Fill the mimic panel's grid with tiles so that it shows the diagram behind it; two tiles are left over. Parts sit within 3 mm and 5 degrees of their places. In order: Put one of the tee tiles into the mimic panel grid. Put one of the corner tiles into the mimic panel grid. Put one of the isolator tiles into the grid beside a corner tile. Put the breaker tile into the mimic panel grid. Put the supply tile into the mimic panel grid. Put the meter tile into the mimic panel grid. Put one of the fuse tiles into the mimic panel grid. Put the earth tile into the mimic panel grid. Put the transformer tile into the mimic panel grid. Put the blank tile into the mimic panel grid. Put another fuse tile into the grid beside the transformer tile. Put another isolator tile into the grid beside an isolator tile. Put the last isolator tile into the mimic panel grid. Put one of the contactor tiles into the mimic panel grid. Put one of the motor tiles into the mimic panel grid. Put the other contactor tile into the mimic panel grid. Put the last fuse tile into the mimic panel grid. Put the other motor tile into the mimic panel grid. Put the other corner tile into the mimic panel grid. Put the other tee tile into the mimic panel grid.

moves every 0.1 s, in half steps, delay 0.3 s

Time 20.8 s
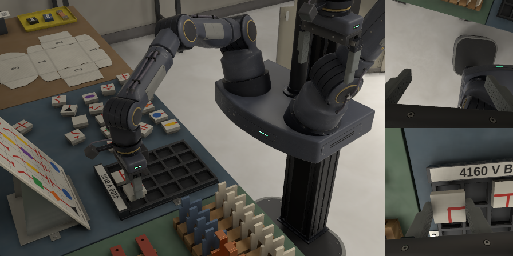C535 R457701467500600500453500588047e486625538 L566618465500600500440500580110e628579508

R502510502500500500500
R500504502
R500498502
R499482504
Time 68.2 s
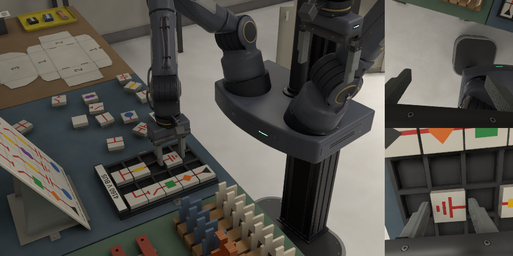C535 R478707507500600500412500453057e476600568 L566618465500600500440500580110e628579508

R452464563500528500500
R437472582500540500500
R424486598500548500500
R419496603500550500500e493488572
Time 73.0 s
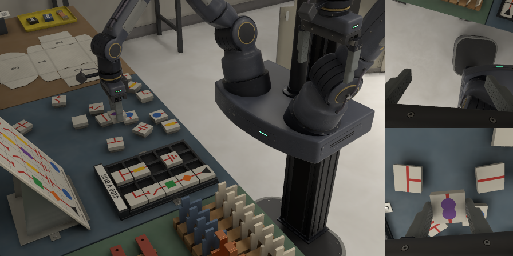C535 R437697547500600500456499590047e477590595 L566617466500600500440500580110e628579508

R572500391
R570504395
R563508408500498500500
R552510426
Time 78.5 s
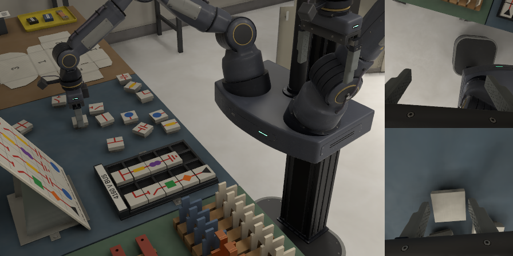C535 R401709562500600500468500595050e460609594 L566618466500600500440500580110e628579508

R502498500
R502480500
R504458499
R518450493
R533454484500498500500
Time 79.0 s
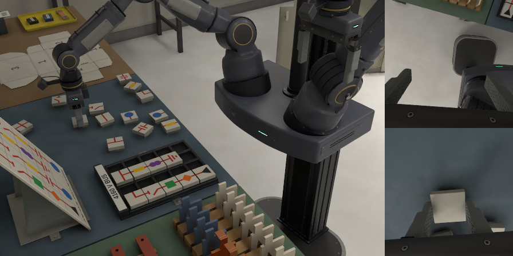C535 R401708562500600500468500595047e460609594 L566618466500600500440500580110e628579508

R556462471500496500500
R575470456500496500500e535458500
R595482446500496500500
R608494440500494500500
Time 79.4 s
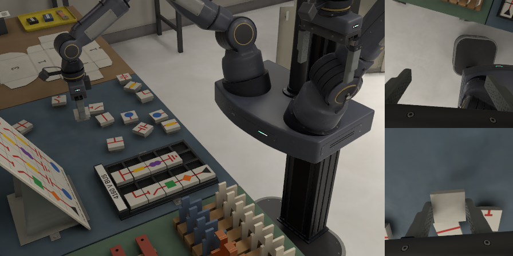C535 R406699560500600500467500594047e464604595 L566617466500600500440500580110e628579508

R615498437500494500500
R613498437500494500500
R613498437498494498500
R615498435498494498500
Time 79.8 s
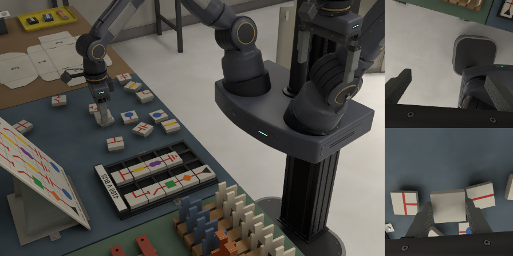C535 R430697546499600500463499593047e475592592 L566618466500600500440500580110e628579508

R615500437500494500500
R615500437500494500500
R613500437500494498500
R613502437500494498500
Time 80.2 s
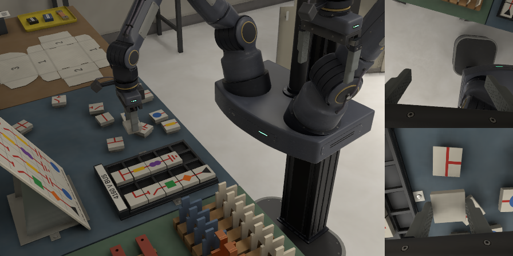C535 R452696534500600500459500591047e481588587 L566618466500600500440500580110e628579508

R604506443
R592510451498496500500
R569512464498496500500
R547512476
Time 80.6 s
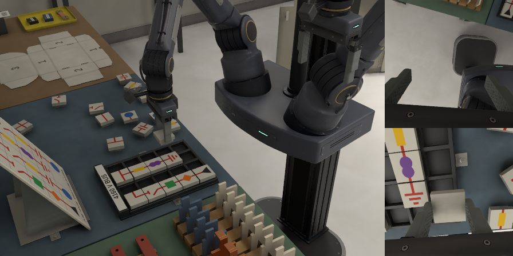C535 R476697520500600501455499589047e488586578 L566618466500600500440500580110e628579508

R522506490
R507502497
hold
hold
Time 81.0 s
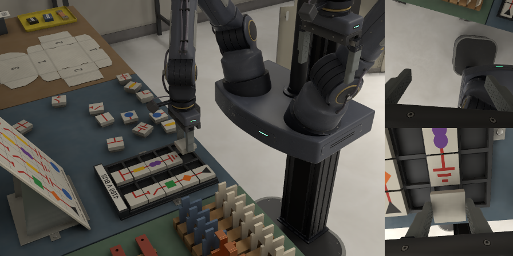C535 R490700513500600500454500589047e494587569 L566618465500600500440500580110e628579508

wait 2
R499498504
hold
R499498504
hold
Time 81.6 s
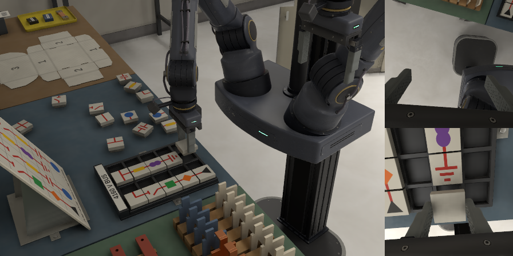C535 R489700512500600500454500589047e494587569 L566618465500600500440500580110e628579508

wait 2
R500514502
R500528502
R500534502e487518481
R502530502500500500510
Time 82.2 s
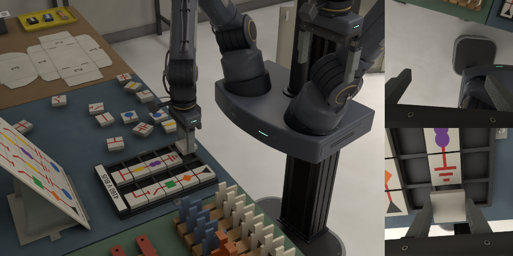C535 R489700513500600500454500589047e494587568 L566618465500600500440500580110e628579508

R501520504
R500512502
hold
R500498502
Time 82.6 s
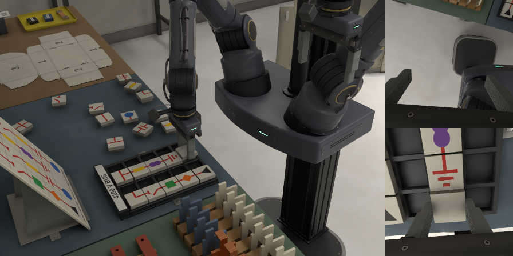C535 R489707513500600500454500589047e492590565 L566618465500600500440500580110e628579508

R501482504
R501468504500498500500
R498464512500490500500
R494466521500478500500
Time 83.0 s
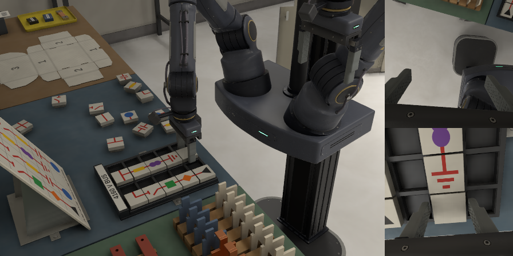C535 R489708513500600500454500589057e492590565 L566618465500600500440500580110e628579508

R490466535500462500500
R485468548500450500500
R481478562500436500500
R479492569500428500500
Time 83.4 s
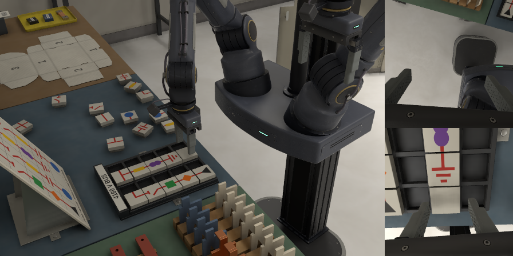C535 R488701515500600500446500584057e492587570 L566618465500600500440500580110e628579508

R477500571500422500500
R477500571500422500500
R477502573500420500500
R479506569500424500500
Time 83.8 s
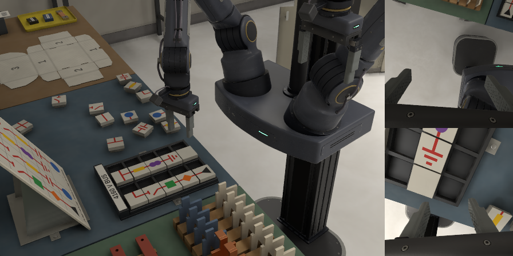C535 R484697529500600500411500546057e488584587 L566618466500600500440500580110e628579508

R481512564500430500500
R484516558500438500500
R488518545500452500500
R490516531500466502500
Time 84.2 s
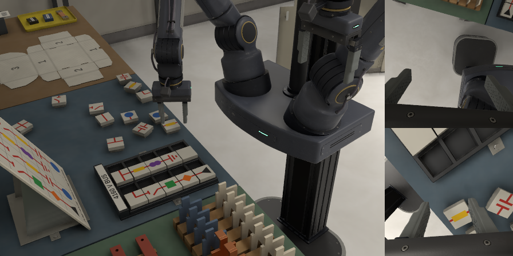C535 R479698542500600500400500497057e486583597 L566618466500600500440500580110e628579508

R495510515500484502500
hold
hold
hold
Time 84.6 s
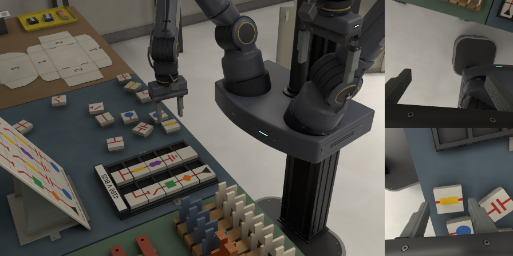C535 R476702552500600500409500459057e484584603 L566618466500600500440500580110e628579508

R502524500
R502546500500500500484
R502540502
R502520502
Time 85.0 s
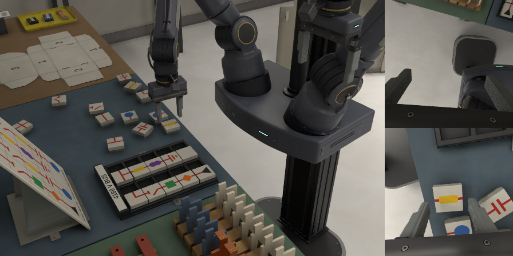C535 R476704552500600500409500459057e483585602 L566617466500600500440500580110e628579508

hold
hold
hold
R502502500500500500490
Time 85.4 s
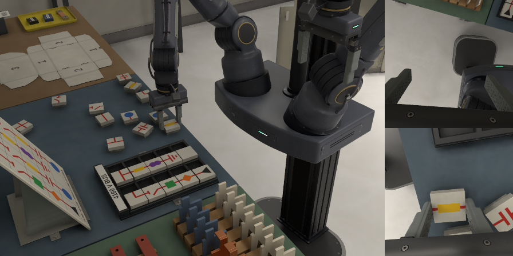C535 R476709552500600500409500459047e480588598 L566618466500600500440500580110e628579508

hold
R502498500
R502480502
R502460500
R502452488
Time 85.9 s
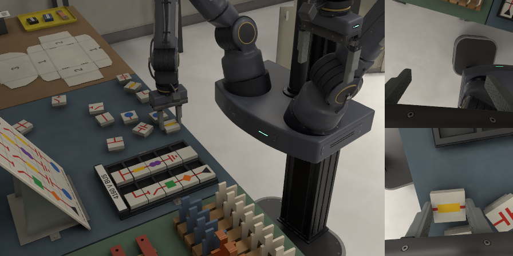C535 R476709552500600500409500459047e479588598 L566618466500600500440500580110e628579508

R499454471500498500500
R497462447
R497470426500498500500
R496482408500498500500
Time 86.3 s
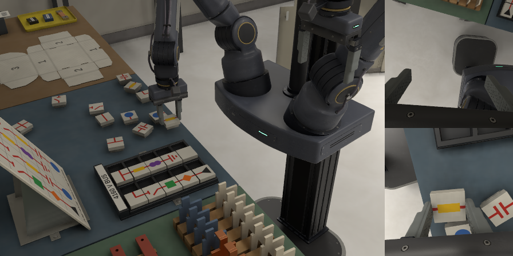C535 R476702550500600500409500459047e483585602 L566617466500600500440500580110e628579508

R496494396500496500500
R495500393
R495500389498496500500e475542422
R495500391
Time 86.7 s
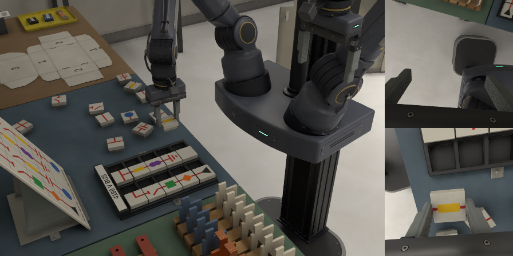C535 R475697533500600500410500457047e480588590 L566618466500600500440500580110e628579508

R494502395498498502500
R495506402498498502500
R495510414
R497512438500498500500
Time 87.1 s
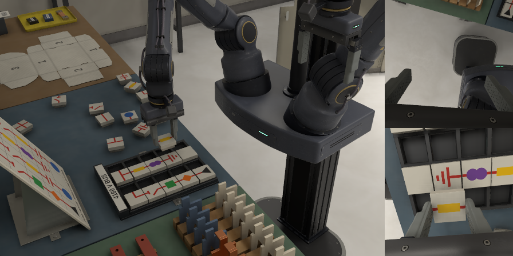C535 R474697512500600500411501455047e477595577 L566618465500600500440500580110e628579508

R499510459
R499504482
R499500496
hold
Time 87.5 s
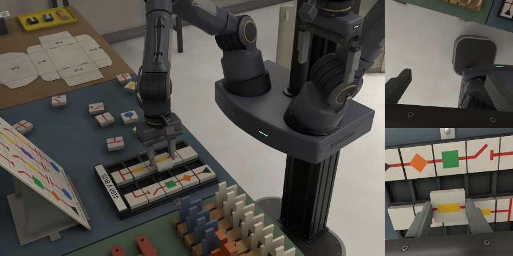C535 R473699493500600501411500454047e477604562 L566618465500600500440500580110e628579508

hold
R502514502
R502530502498500500500
R499536504
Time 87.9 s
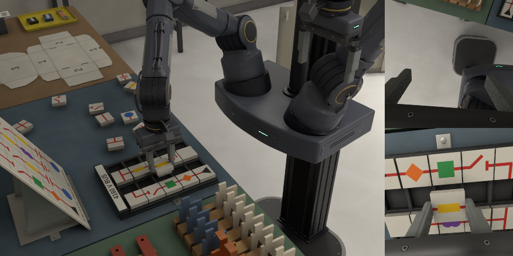C535 R473700490500600500411500454047e477606560 L566618466500600500440500580110e628579508

R499530504500500500510
R502518502
R502510502
hold
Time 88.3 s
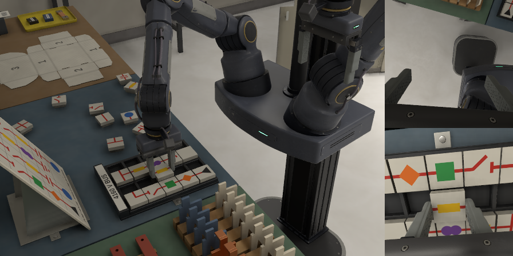C535 R473706490500600500411500454047e476608559 L566618465500600500440500580110e628579508

R500498502
R500484502
R499470504
R493462515
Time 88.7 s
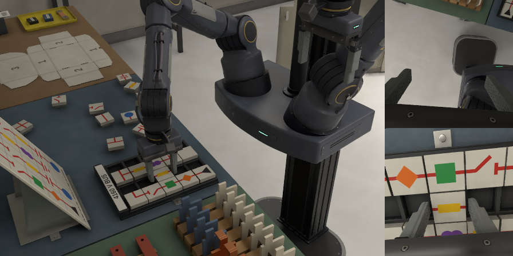C535 R473708490500600500411500454057e476610558 L566618465500600500440500580110e628579508

R484464532500502500500
R468464551500504500500
R455468569500506500500
R441478589500508500500
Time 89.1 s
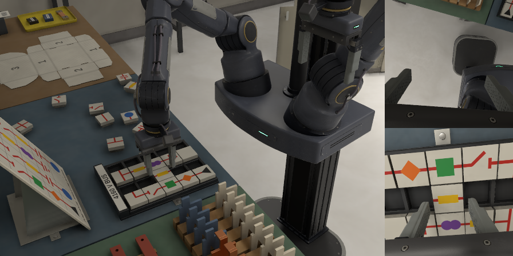C535 R471701493500600500411500454057e476605562 L566618465500600500440500580110e628579508

R435492600500508500500
R432498606500508500500
R432500606500508500500e484488580
R432500608500508500500
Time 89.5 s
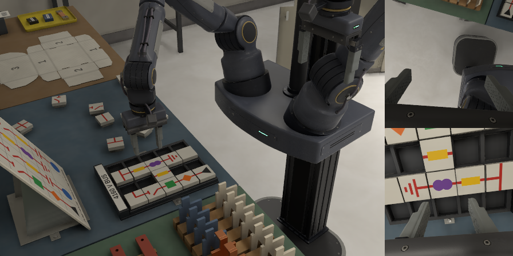C535 R461697508500600500409500458057e474600573 L566618466500600500440500580110e628579508

R433500604500508500500
R430498605500508500500
R432498606500508500500
R432498608502508500500
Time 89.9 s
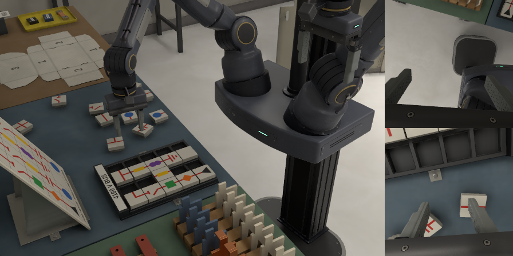C535 R446697530500600500407500464057e471597590 L566618466500600500440500580110e628579508

R432500606502508500500
R433502604500508500500
R433504602500508502500
R438510597500508502500
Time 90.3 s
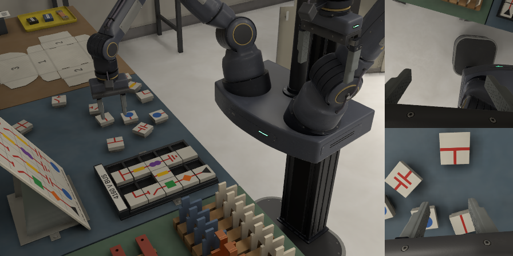C535 R429697556500600500405500470057e470596607 L566617466500600500440500580110e628579508

R449516582500506500500
R460520564500506500500
R474518544
R488510520
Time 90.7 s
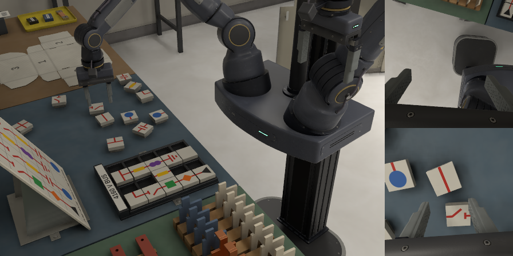C535 R415699576500600500403500475057e469599615 L566617466500600500440500580110e628579508

hold
R502498500
hold
hold
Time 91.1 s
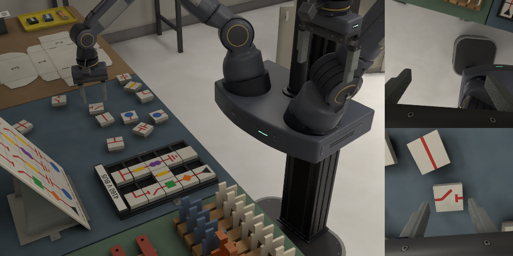C535 R411702582500600499403500477057e467601617 L566617466500600500440500580110e628579508

hold
hold
R504498499
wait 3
R502518500
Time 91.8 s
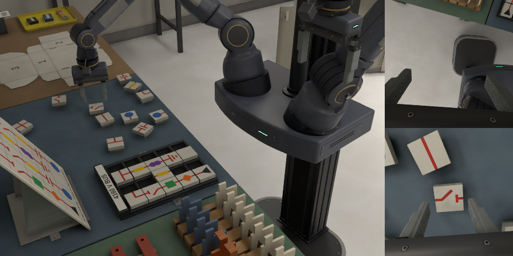C535 R412702581500600500403500477057e467601617 L566617466500600500440500580110e628579508

R502534498
R502534498
R502522500500500500480
R502510502
hold
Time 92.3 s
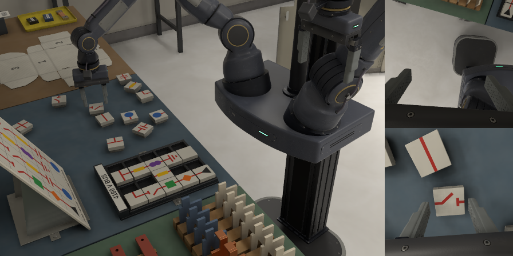C535 R412706581500600499403500477057e466602616 L566617466500600500440500580110e628579508

hold
hold
hold
hold
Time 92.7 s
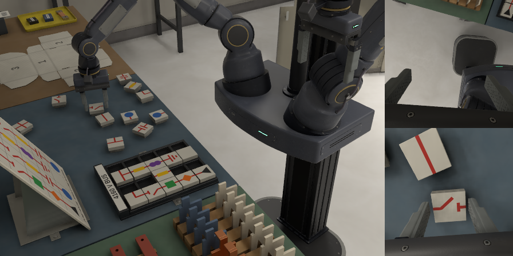C535 R412709581500600500403500477057e465604616 L566617466500600500440500580110e628579508

hold
hold
hold
R502496500
R502478500
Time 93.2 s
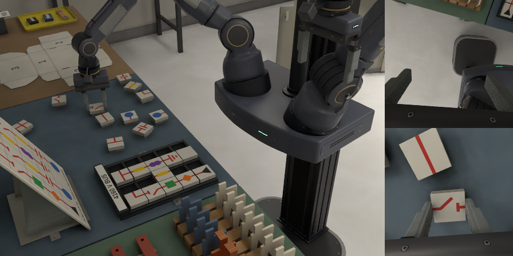C535 R412709581500600500403500477047e465604616 L566617466500600500440500580110e628579508

R502458498
R508450487
R517456471500498500500
R528462446500496500500
R539470428502494500500e508488477
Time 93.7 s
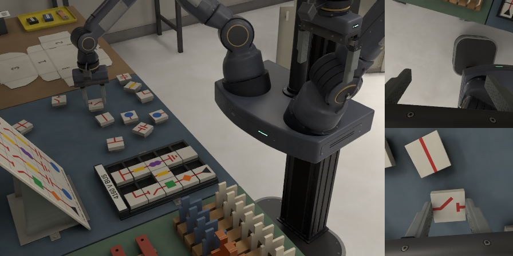C535 R412703581500600499403500477047e466602616 L566617466500600500440500580110e628579508

R549482409500492500500e502492468
R555494398500492500500e498496455
R558498391500492500500
R559498389500492500500
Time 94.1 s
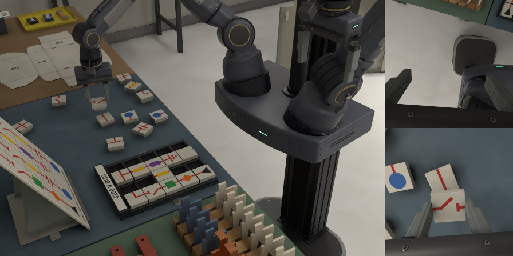C535 R420696565500600500404500473047e469597611 L566617466500600500440500580110e628579508

R558498391498492500500
R556498392498492500500
R556498392500492500500
R558500391500492500500
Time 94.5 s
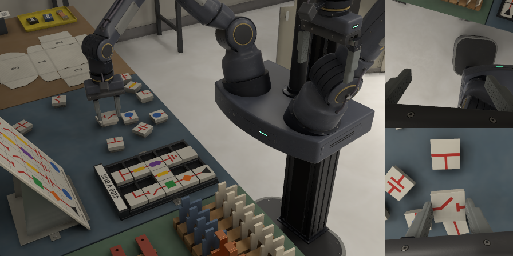C535 R432696541500600500406500467047e469598598 L566618466500600500440500580110e628579508

R558500392500492500500
R558498392498492500500
R558500392498492500500
R555502394498492500500
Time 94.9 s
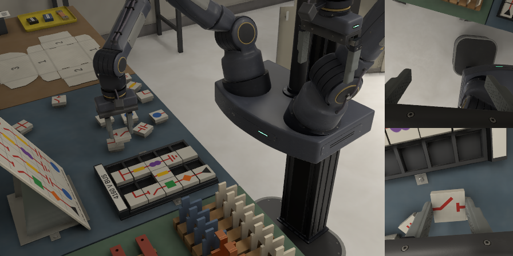C535 R443696520500600500407500462047e469600587 L566618466500600500440500580110e628579508

R552506402500492500500
R543508416500494500500
R536512435498494500500
R523512459e506526467
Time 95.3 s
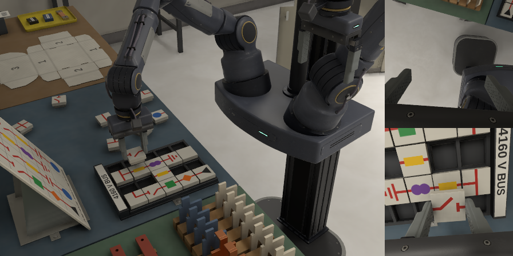C535 R455696497500600500410500456047e472605569 L566618465500600500440500580110e628579508

R512506480e501516482
Re499506494
hold
hold
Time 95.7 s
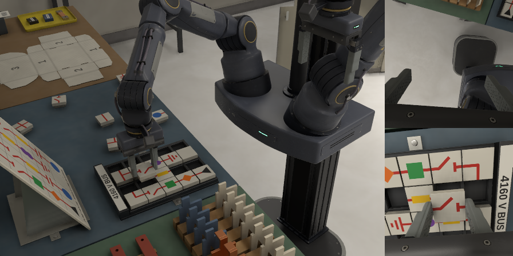C535 R462699484500600500411500454047e475612556 L566618465500600500440500580110e628579508

hold
hold
R499498504
R499498506
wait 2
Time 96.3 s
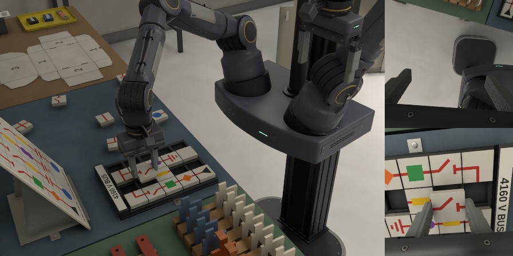C535 R462699484500600500411500454047e475612556 L566618465500600500440500580110e628579508

hold
R500512502
R502524500
R502526502
R500518502
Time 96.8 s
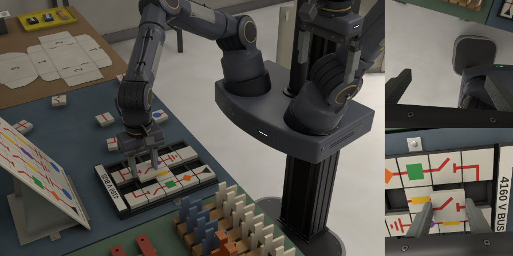C535 R462699484500600500411500454047e475612557 L566618465500600500440500580110e628579508

R500512502
R502510502500500502510
hold
hold
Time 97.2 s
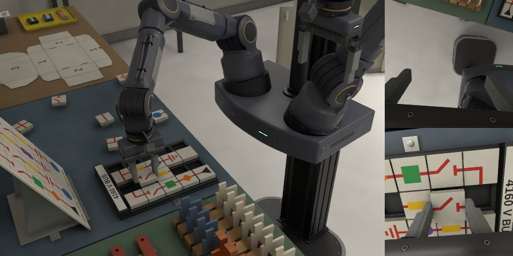C535 R462704484500600500411500454047e474614555 L566618465500600500440500580110e628579508

hold
hold
hold
R500496502
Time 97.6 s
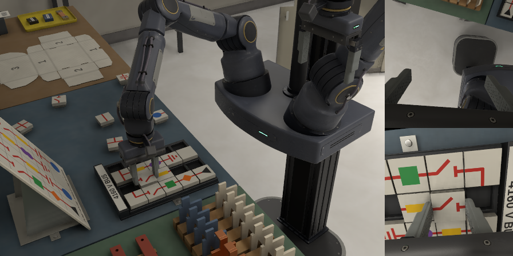C535 R462706484500600500411499454057e474615555 L566618465500600500440500580110e628579508

R500482502
R499468504
R491464515500506500500
R480468531500512500500
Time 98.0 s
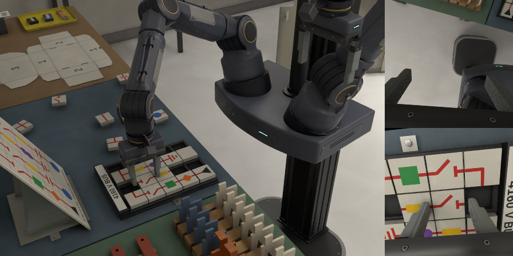C535 R462705484500600500411500454057e474614555 L566618465500600500440500580110e628579508

R464476553500522500500
R449482570500532498500
R435490590500540498500
R427496601500544500500
